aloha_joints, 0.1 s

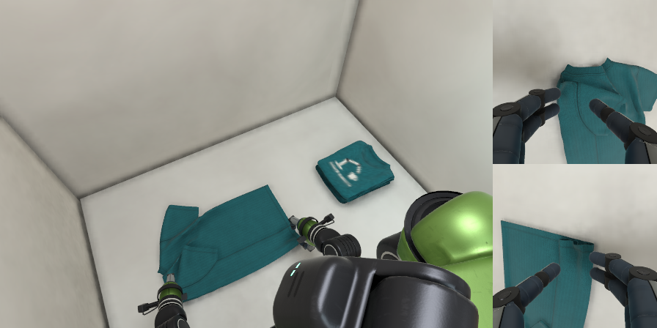R joints 5 -37 135 21 -39 151, 375 -216 85, 38 0 -93, -90 -24 -37, 36, tips 0 -27 145, 12 26 146, -12 26 147. L joints 4 -37 135 20 -40 152, 376 213 87, 37 0 -93, 90 -25 36, 36, tips 0 27 145, 12 -26 146, -12 -26 147. Torso joints 636. Base. Camera 41 99 1107, 53 -23 -82, -44 -90 -4
[0.066, -0.639, 2.365, 0.342, -0.701, 2.650, 0.29, 0.000, 0.027, 0.145, 0.012, -0.026, 0.146, -0.012, -0.026, 0.147, 0.082, -0.648, 2.358, 0.363, -0.680, 2.631, 0.29, 0.000, -0.027, 0.145, 0.012, 0.026, 0.146, -0.012, 0.026, 0.147, 0.636, 0.000, 0.000, 0.000]

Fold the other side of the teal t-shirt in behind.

[0.037, -0.508, 2.404, 0.241, -0.926, 2.781, 0.29, 0.000, 0.027, 0.145, 0.012, -0.026, 0.146, -0.012, -0.026, 0.147, 0.067, -0.551, 2.395, 0.277, -0.856, 2.734, 0.29, 0.000, -0.027, 0.145, 0.012, 0.026, 0.146, -0.012, 0.026, 0.147, 0.636, 0.000, 0.000, 0.000]
